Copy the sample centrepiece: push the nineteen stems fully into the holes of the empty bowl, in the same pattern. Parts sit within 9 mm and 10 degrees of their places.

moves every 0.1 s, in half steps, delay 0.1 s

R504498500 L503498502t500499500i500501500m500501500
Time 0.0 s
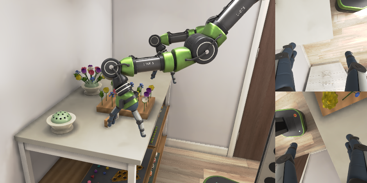C523 R544622590500600500415500552126t500425646i512574647m488574647e610540585 L492622446500600500585500448126t500575645i512426647m488426647e561547469

R503498506500500504500 L503498506499504502500t500491500i500509500m500509500
R499500518501500510500 L506498515501510503500t500488500i500512500m500512500
R498500533505500519500 L510498526502518505500t500489500i500511500m500511500
R495496550508502527500 L514496540502528508500t500489500i500511500m500511500
R500488562510502535500 L519494552502536508500t500489500i500511500m500511500
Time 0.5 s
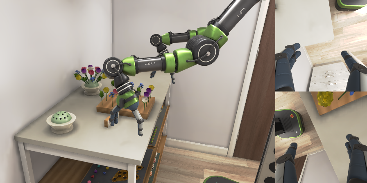C523 R543623594493600502415493552126t500425646i512574647m488574647e613542585 L493623449498600501581502442108t500563646i512438647m488438647e563549470

R505478574513502542500 L522488558500540509500t500489500i500511500m500511500
R515466577517502544500 L526482560500544509500t500489500i500511500m500511500
R522456579519502545500 L530478558500544509500t500489500i500511500m500511500
R532442578520502543500 L531472556500546509500t500489500i500511500m500511500
R541432578522502542500 L533468555498546508500t500489500i500511500m500511500
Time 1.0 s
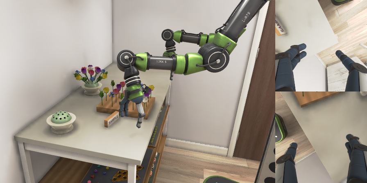C523 R544615612460591514424459550126t500425646i512574647m488574647e636557586 L498619463492600503556507417072t500545646i512456647m488456647e579559478

R550420578526502540500 L535462552496546507500t500489500i500512500m500512500
R557412575527502538500 L536458550494546506500t500499500i500501500m500501500
R563406572529502534500 L538454546494544506500t500491498i500507499m500507499
R568404567530502533500 L539450545493544508500t500495500i500504500m500504500
R570404564530504528500 L540446543492544507500t500491498i500507499m500507499
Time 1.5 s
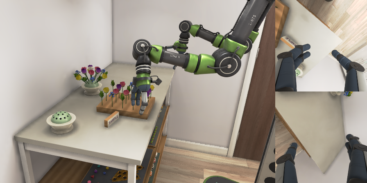C523 R556595629437571531440430540126t500425646i512574647m488574647e656565582 L505610474487599503524506403050t500534645i512466646m488466646e594564481

R572402560531504526500 L540442538490544506500t500482495i500515497m500515497
R574402557530506524500 L540438536490544506500t500496499i500504499m500504499
R575402555531506522500 L539436533488544505500t500504502i500498501m500498501
R577404554533506518500 L540432531486544504500t500510503
R579406555535506515500 L541430530485544506500
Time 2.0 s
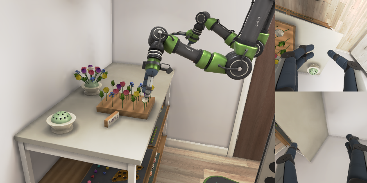C523 R572573642427550547456413523126t500425646i512574647m488574647e670567577 L514596482484599499489497401042t500530645i512471646m488471646e606566481

R581408556535508511500 L538426526485544506500
R583410557536508509500 L539424524484542505500
R579414560536510506500 L537424520481540505500
R575422562535510503500 L534426517481538505500
R567436560532510500500 L532432513484534505500
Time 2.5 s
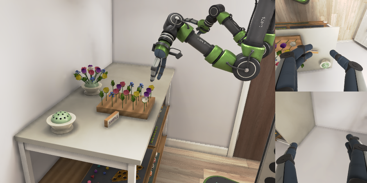C523 R589553656428530562462408501126t500425646i512574647m488574647e676567573 L522580487478597492459483410045t500532645i512469647m488469647e614567480

R558450555527510497500 L525440512486528504500
R545464546521508496500 L518454508488522505500
R533474535516508495500 L513466505491516504500
R520486522 L509480500495510502500
L505490498
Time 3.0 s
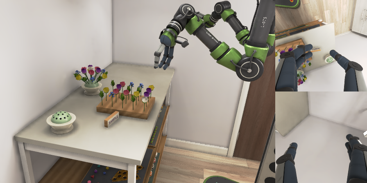C523 R599545666432522570459409489126t500425646i512574647m488574647e676567572 L525570489473596488445474420046t500532645i512469647m488469647e616567479

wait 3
L503498499
R504498497
hold
R504498497
hold
hold
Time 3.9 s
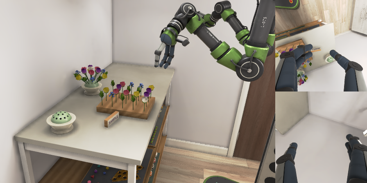C523 R599545666433522571459410489126t500425646i512574647m488574647e676567572 L526569489473596487445474420046t500532645i512469647m488469647e616567479

B500501499
B499506493
B498515482
B497525469
B496535457
B495543446
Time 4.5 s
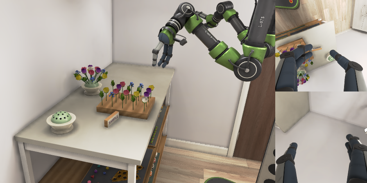C523 R606546665437522575458409492126t500425646i512574647m488574647e677567563 L522569492472595489440474424046t500532645i512469647m488469647e609567475

B495551437
B495556430
B495560425
B496563422
R500500500 B496564421
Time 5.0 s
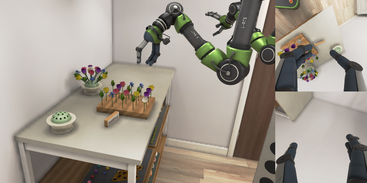C523 R630545648458522588458409502126t500425646i512574647m488574647e673567532 L506569502471596496423474441046t500532645i512469647m488469647e586567464

B495563422
B495559425
B495555430
B496550437
B496543447
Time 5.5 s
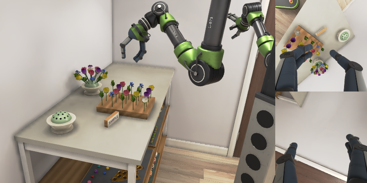C523 R651545625483522596459410513126t500425646i512574647m488574647e662567502 L491570518471596504410475464046t500532645i512469647m488469647e559567460

B496534457
B497524469
B498515481
hold
hold
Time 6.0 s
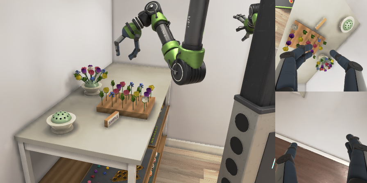C523 R658545613495522597461410518126t500425646i512574647m488574647e655567492 L486570527472596508406475476046t500532645i512469647m488469647e549567461

hold
hold
hold
hold
hold
